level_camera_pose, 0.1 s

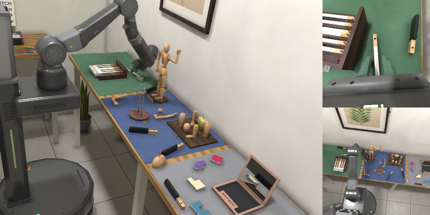R -77 763 1838, -44 77 47, 73 0 69, 28. Base. Camera 799, 6 48 87, 99 -13 0
R481691710456577547573500569028 B500500500

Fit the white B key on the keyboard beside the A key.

R481692710456577547573500568028
